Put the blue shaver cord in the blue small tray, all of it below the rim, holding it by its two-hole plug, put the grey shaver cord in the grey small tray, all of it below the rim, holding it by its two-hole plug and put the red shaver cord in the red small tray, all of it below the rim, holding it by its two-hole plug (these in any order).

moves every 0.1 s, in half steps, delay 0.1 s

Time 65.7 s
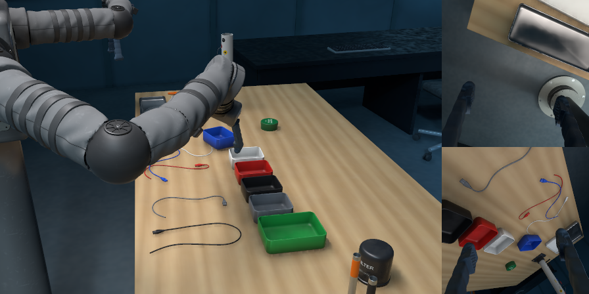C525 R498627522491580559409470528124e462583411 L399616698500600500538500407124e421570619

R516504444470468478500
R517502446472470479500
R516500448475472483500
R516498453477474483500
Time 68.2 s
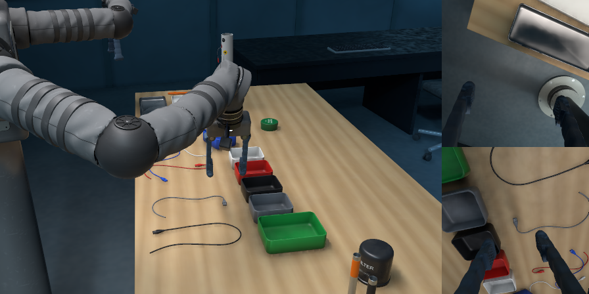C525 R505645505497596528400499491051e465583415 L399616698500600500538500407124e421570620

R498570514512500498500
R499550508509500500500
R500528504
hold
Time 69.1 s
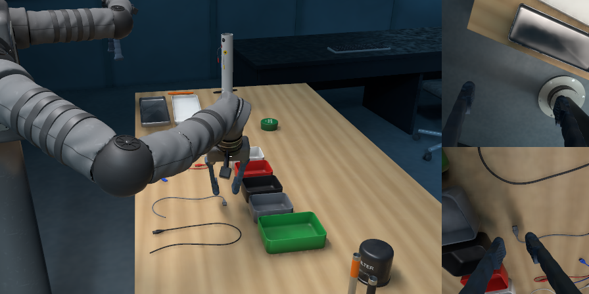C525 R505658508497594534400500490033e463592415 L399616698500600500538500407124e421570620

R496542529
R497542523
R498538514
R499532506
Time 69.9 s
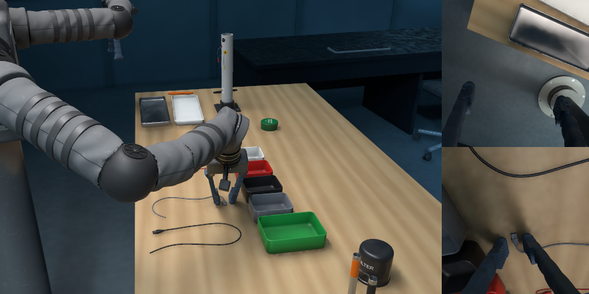C525 R504668514496594534401500490023e463598420 L399616698500600500538500407124e421570619

hold
R500506500500500500490
R500506500500500500490
R500506500500500500490
hold
R500504500500500500496
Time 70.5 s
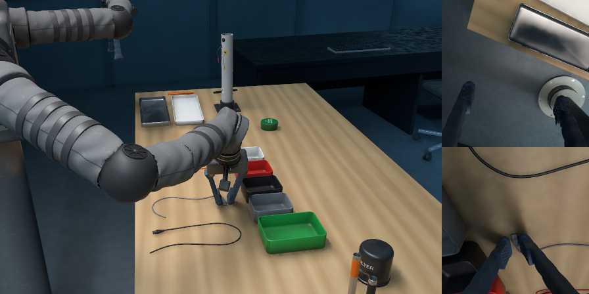C525 R504669513496594534401500490013e463598420 L399616698500600500538500407124e421570620

hold
R500504500500500500496
R500504500500500500504
R500504500500500500508
hold
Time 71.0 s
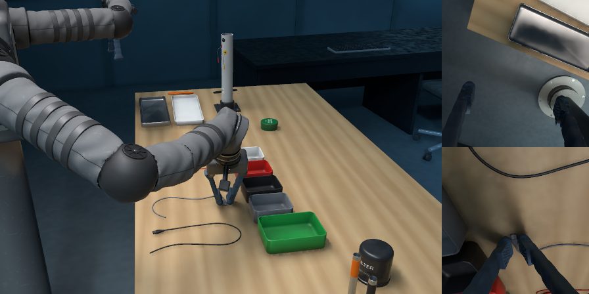C525 R504669513496594534401500490010e463598420 L399616698500600500538500407124e421570620

hold
hold
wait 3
R498488499
R498468499
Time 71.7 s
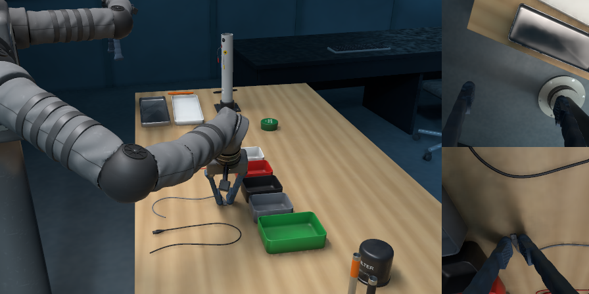C525 R504669513497594534401500490010e463598420 L399616698500600500538500407124e421570620

R494432499
R489402500497500501500
R482374497496498500500
R476356494491498500500
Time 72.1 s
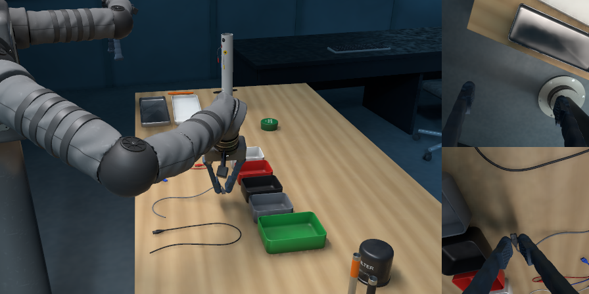C525 R503657513497594534401500490010e464594418 L399616698500600500538500407124e421570620

R472344494489500500500
R470342494487500501500
R468342493485500500500
R468342493484500502500
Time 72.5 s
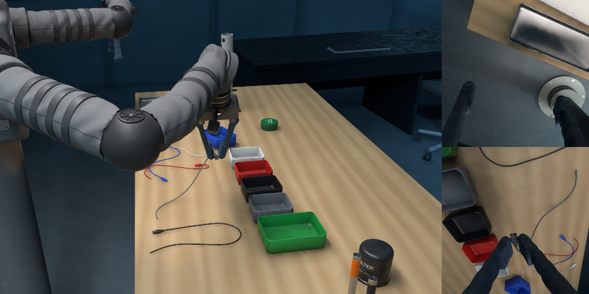C525 R498631512498596528401501490010e467581417 L399616698500600500538500407124e421570620

R476342494482500501500
R486342492482500501500
R507354488480500500500
R528370486481500498500
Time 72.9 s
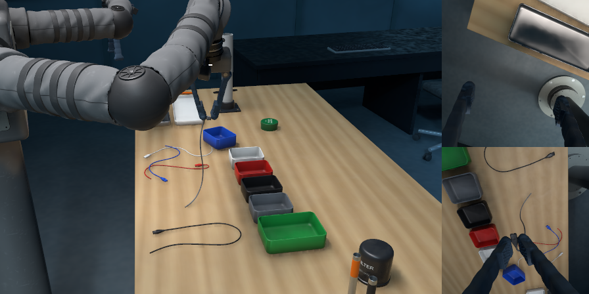C525 R495605511498598519400500490010e470565421 L399616698500600500538500407124e421570619

R553400484481500498500
R574432480483500499500
R594464475483500499500
R609486471484500497500
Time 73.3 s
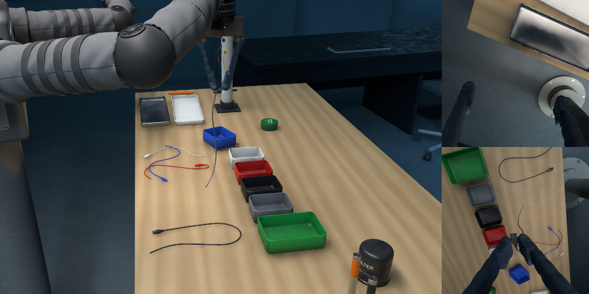C525 R504588508498600509401499490010e472551429 L399616698500600500538500407124e421570619

R618498469483502495500
R618500469483502495500
R609502469485500495500
R596502474487500494500
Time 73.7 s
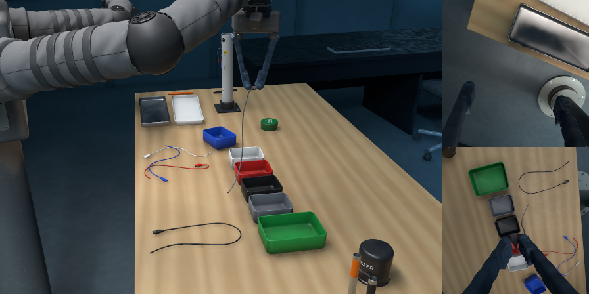C525 R523587503498600499400498491010e475547439 L399616698500600500538500407124e421570619

R577502479491500496500
R562502483493500495500
R542502488
R527502492497500497500
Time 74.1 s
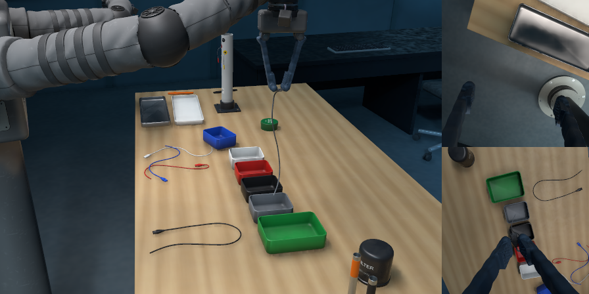C525 R536587499500600494400499491010e477547449 L399616698500600500538500407124e421570619

R514502497
hold
hold
hold
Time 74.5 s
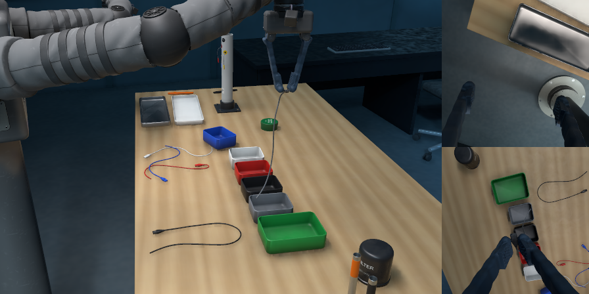C525 R539588498501600493400500491010e477547451 L399616698500600500538500407124e421570619

hold
hold
hold
hold
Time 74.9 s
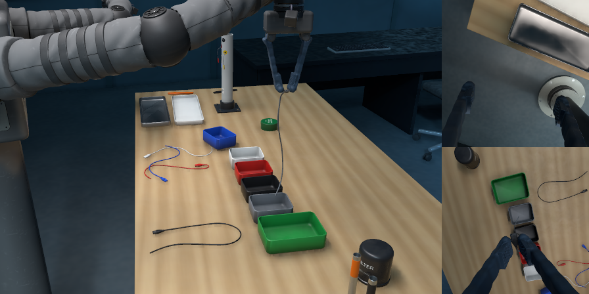C525 R539588498501600493400500491010e477548451 L399616698500600500538500407124e421570620

hold
hold
hold
hold
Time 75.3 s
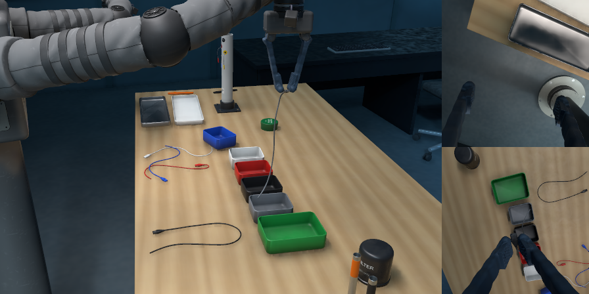C525 R539588498501600493400500491010e477548451 L399616698500600500538500407124e421570620

hold
hold
hold
hold
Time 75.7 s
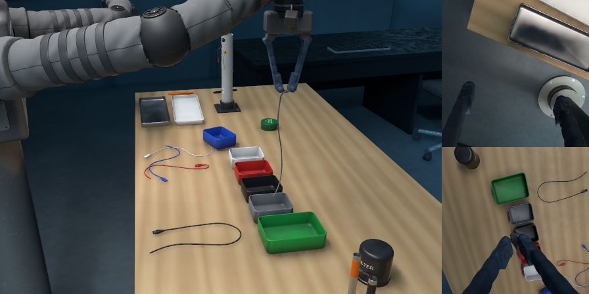C525 R539588498501600493400500491010e477548451 L399616698500600500538500407124e421570620

hold
hold
hold
R503506499
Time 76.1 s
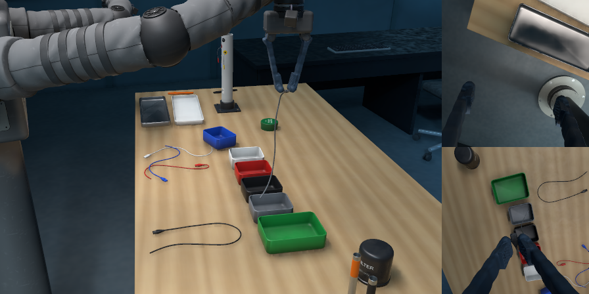C525 R539588498501600493400500491010e477548451 L399616698500600500538500407124e421570620

R503516499
R503534499
R498548499
R483560499
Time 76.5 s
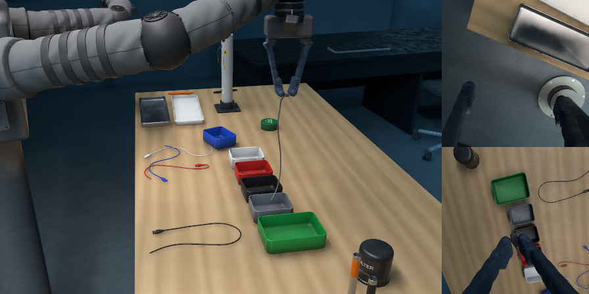C525 R539591498501600493400500491010e478549451 L399616698500600500538500407124e421570620

R471568501
R481572509
R508572517
R552572512
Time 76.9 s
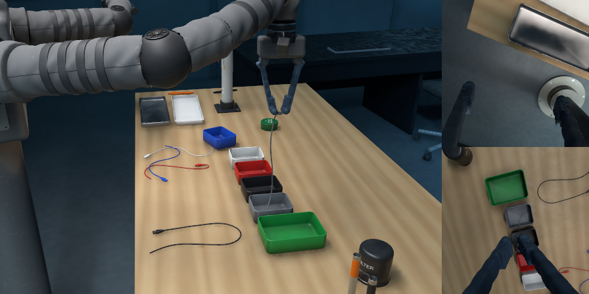C525 R536602499501600493400501491010e478556445 L399616698500600500538500407124e421570620

R584572493
R587574461
R570574434
R532574416
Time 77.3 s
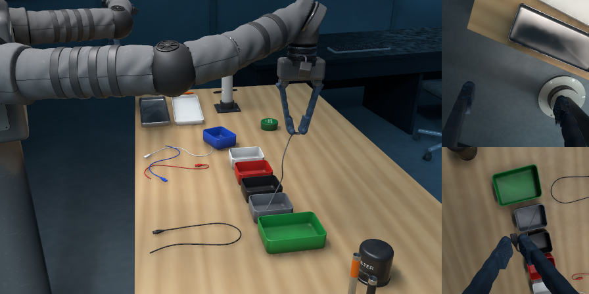C525 R548615497499600493400498491010e479563455 L399616698500600500538500407124e421570619

R494574408
R447574416
R410572431
R383572462
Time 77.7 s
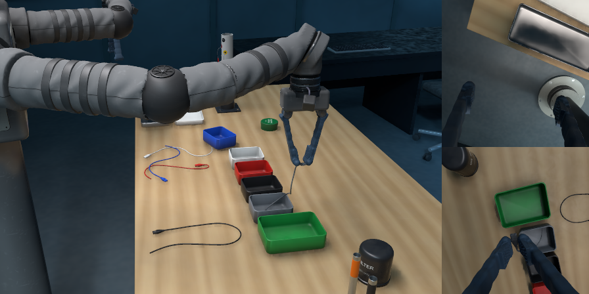C525 R546627482502600493400501491010e478571443 L399616698500600500538500407124e421570620

R374572493
R384572530
R406566560
R448560584
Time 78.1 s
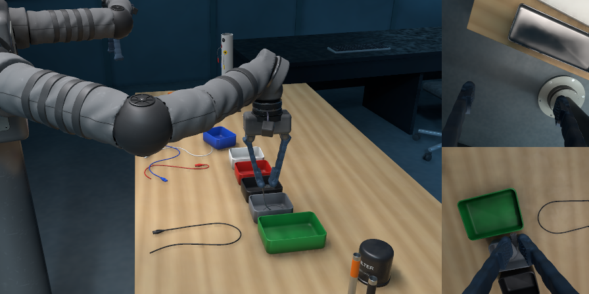C525 R526640482502600493400502491010e471577423 L399616698500600500538500407124e421570620

R491554596
R541550587
R572550570
R572548536
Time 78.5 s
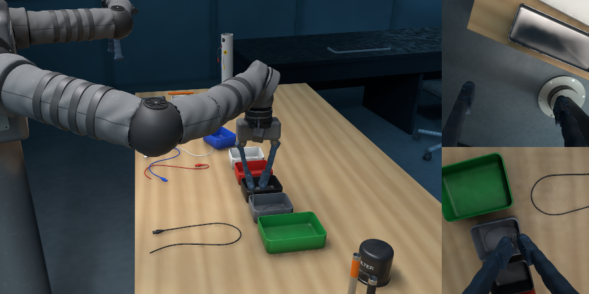C525 R525649497500600493400499491010e474582433 L399616698500600500538500407124e421570619

R551546507
R519544491
R498544488
R492542494
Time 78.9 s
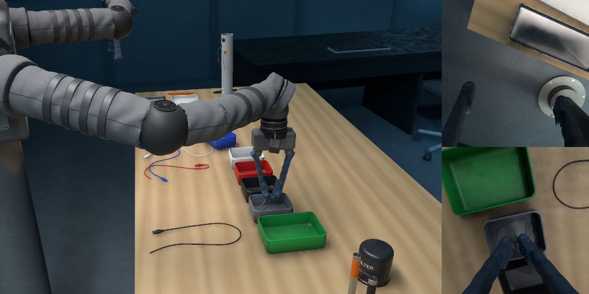C525 R533657499500600493400500491010e475587443 L399616698500600500538500407124e421570619

R493538495
R499534497
R500530500
R500520500
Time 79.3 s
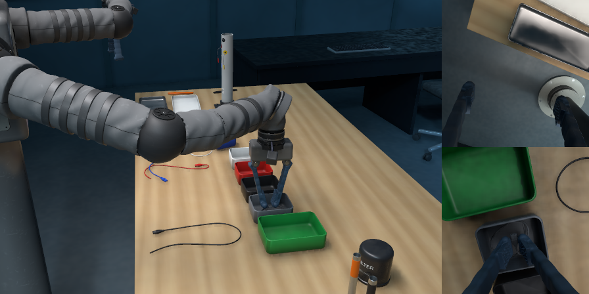C525 R532664498501600493400500491010e474590442 L399616698500600500538500407124e421570620

hold
R500502500
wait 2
R500504500
R500508500500500500510
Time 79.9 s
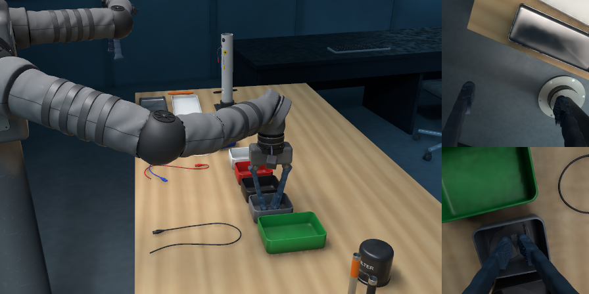C525 R532665498501600493400500491010e474591442 L399616698500600500538500407124e421570620

R500510500500500500508
hold
R500502500
hold
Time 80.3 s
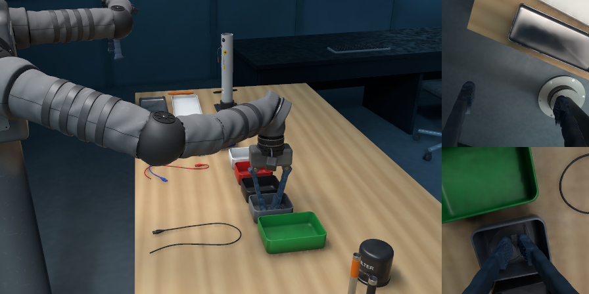C525 R532667498501600493400500491011e474592443 L399616698500600500538500407124e421570620

hold
hold
hold
R500478500
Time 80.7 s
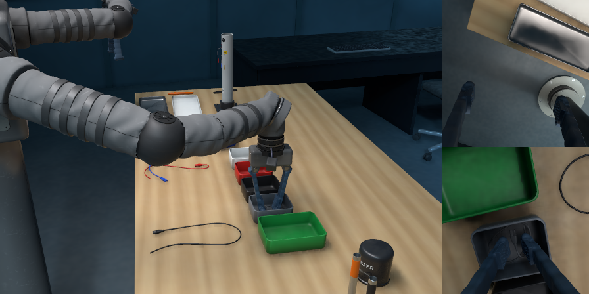C525 R532667498501600493400500491018e474592443 L399616698500600500538500407124e421570620

R499454502
R501420503502498501500
R495402507503494503514
R472400519508484508500
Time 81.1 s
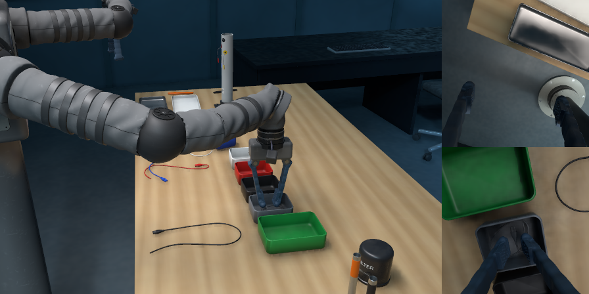C525 R532660498501600493400500490018e474589442 L399616698500600500538500407124e421570620

R443412536512476512500
R411446555516472513500
R391476566516472513500
R378500576517472512500
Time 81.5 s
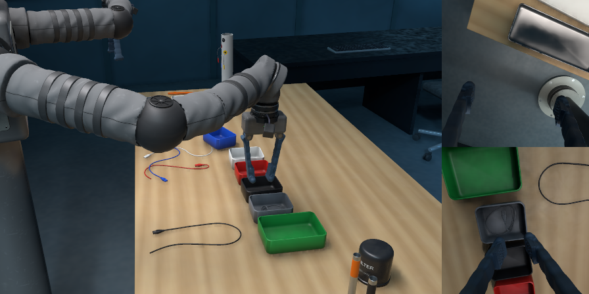C525 R525645503497600499402497479032e475583438 L399616698500600500538500407124e421570620

R374508578517472512500
R373510578518472510500
R372510579518472510500
R370508579519472511500
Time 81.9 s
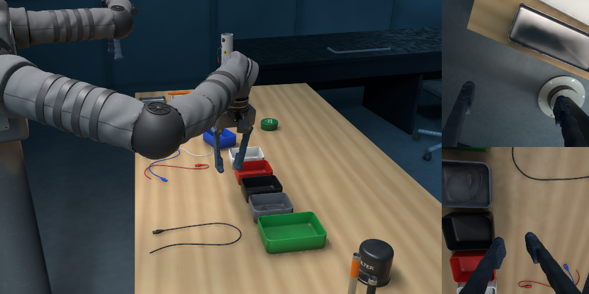C525 R504645516491599508407495463032e474586436 L399616698500600500538500407124e421570620

R370510579519474511500
R373518576520474509500e491548520
R379530574520474509500
R393542567519474506500
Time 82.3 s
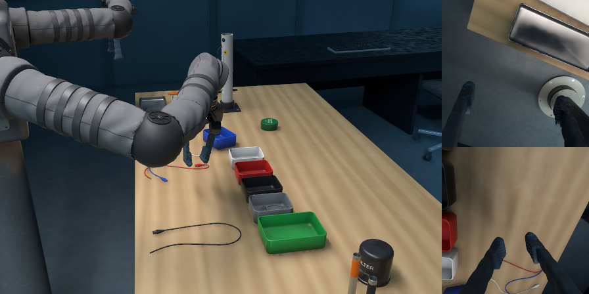C525 R482647530485597517415495448032e473591438 L399616698500600500538500407124e421570620

R410548557517478505500
R434546541514482504500
R456538527512488503500
hold
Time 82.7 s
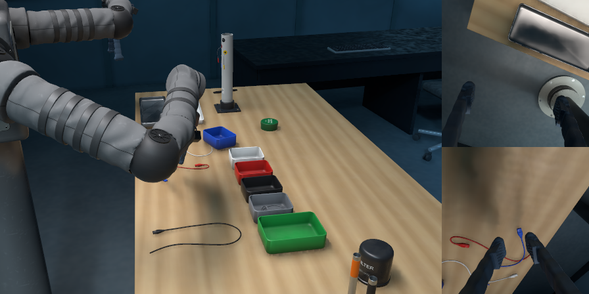C525 R466654540479595523423499437032e470601442 L399616698500600500538500407124e421570620

R491510505
hold
hold
R500500500
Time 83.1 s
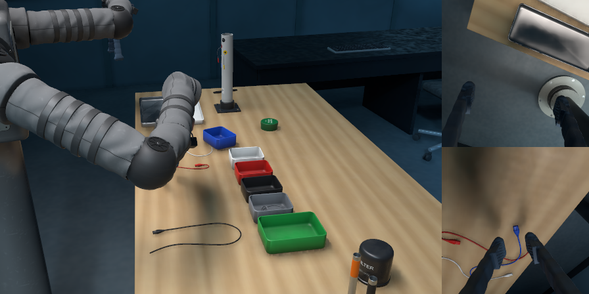C525 R463657542478594526425500434032e469604442 L399616698500600500538500407124e421570620

R499502502500500500491
R493510506
R486522511
R479534517
R478542521
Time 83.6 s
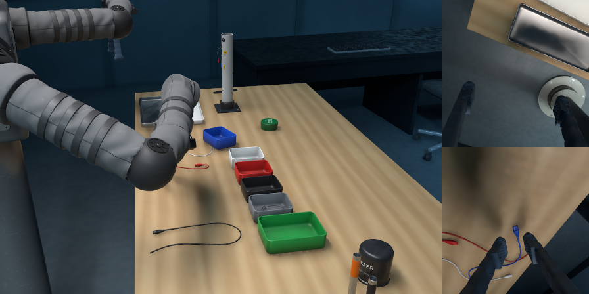C525 R462659543478594526425500434023e469605443 L399616698500600500538500407124e421570620

R481542518
R488538512
R493532506
R497526503
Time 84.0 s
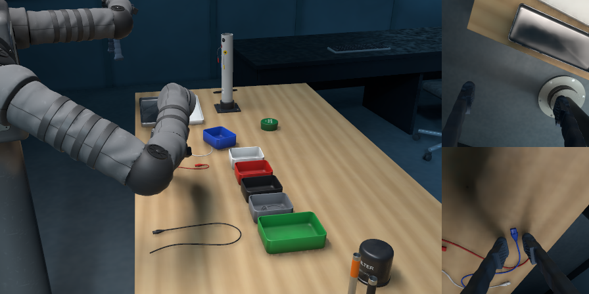C525 R459666545477594526425500434023e467609445 L399616698500600500538500407124e421570620

R498518499
R500510500
R500506500500500500490
R500506500500500500490
R500506500500500500490
hold
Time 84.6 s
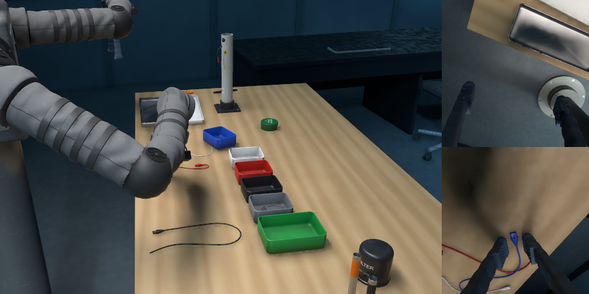C525 R459668546478594526425500434023e466611445 L399616698500600500538500407124e421570620

R500506500500500500490
R500504500500500500495
R500504500
hold
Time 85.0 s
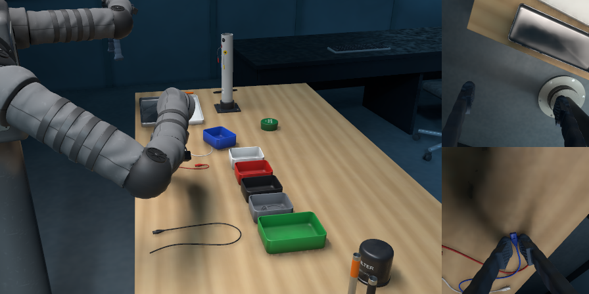C525 R459669546478594526425500434010e466611445 L399616698500600500538500407124e421570620

hold
R502488501
R501468503
R501432507501498498500
R500402511
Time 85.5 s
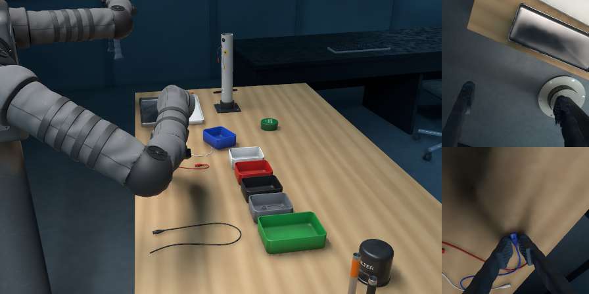C525 R459666546478594526425500434010e467610446 L399616698500600500538500407124e421570620

R501372518501496494500e536430522
R502356520501494492500e538416532
R500346524501490487500e540404539
R500342526502488486500e538394543
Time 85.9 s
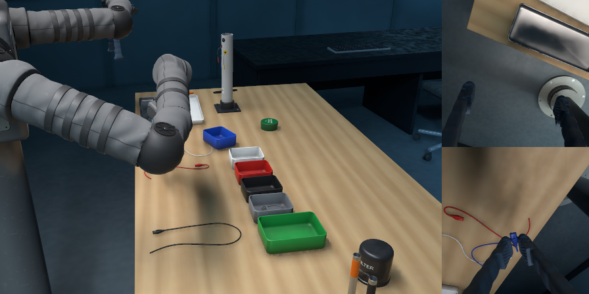C525 R459644549481595526426504433010e472599449 L399616698500600500538500407124e421570619

R501342527501486483500e532386547
R501342527502484481500e527382549
R503342528501484478500e519376547
R507344529501484478500e512376549
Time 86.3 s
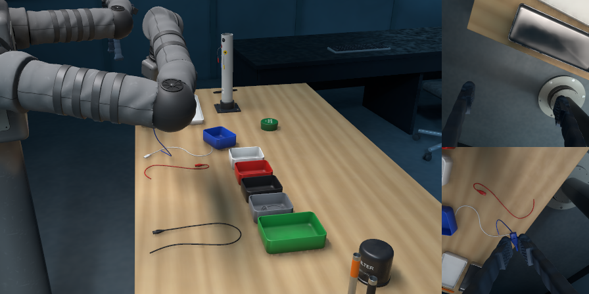C525 R459617553489596526433512427010e478581456 L399616698500600500538500407124e421570619

R515352535501484478500
R526368542500486480500
R539396550500486480500
R551428559501486478500
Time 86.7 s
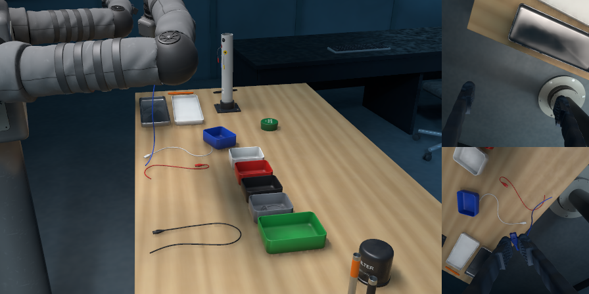C525 R462593559499597526442520421010e480560465 L399616698500600500538500407124e421570619

R564462569501484478500
R576484581501484478500
R589496595499484478500e485520594
R598502606500486476500
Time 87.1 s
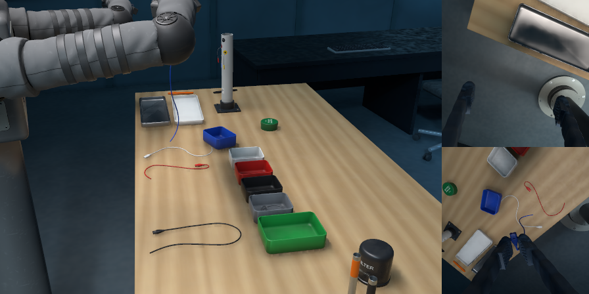C525 R473585571508596525452526416010e478553476 L399616698500600500538500407124e421570619

R604504613500486476500
R604504613500486476500
R600504607500486476500
R591504596500486476500
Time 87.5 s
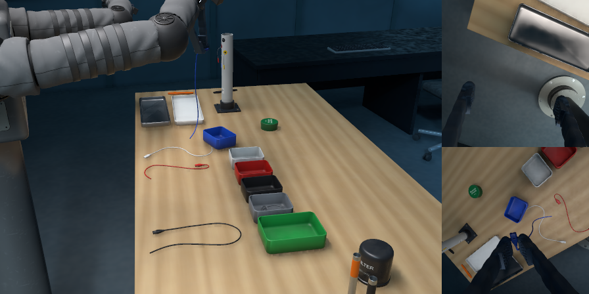C525 R491585590517595525463530412010e473556495 L399616698500600500538500407124e421570619

R580504583499488478500
R567502571500490480500
R553502558501494483500
R544502545501496487500
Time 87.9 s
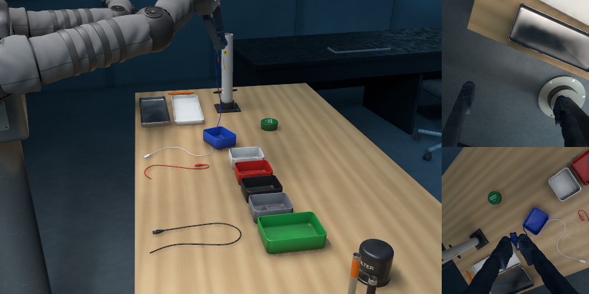C525 R504586604525594524473531409010e464556512 L399616698500600500538500407124e421570619

R530502531
R520500520
R511500509502500496500
R507500505
